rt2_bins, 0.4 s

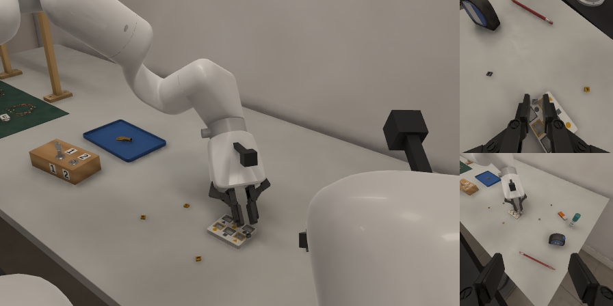R 353 -328 274, 58 56 -59, 70 -72 -1, 89. L 511 -31 54, -35 -62 -70, -87 49 0, 19. Camera 9 -445 556, 64 58 -50, 68 -73 2

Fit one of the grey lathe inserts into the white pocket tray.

0 128 128 128 128 128 128 0 127 123 125 129 127 112 202
